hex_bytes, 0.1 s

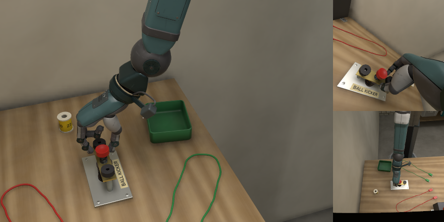R -144 637 705, 0 100 0, -100 0 -6, 16, tips 15 24 124, 16 68 125, 6 43 74. Base. Camera 1567, 0 61 79, 100 1 0

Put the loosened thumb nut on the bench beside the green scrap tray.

7C68008027FE800820D2D800800800800800800800800800800800800
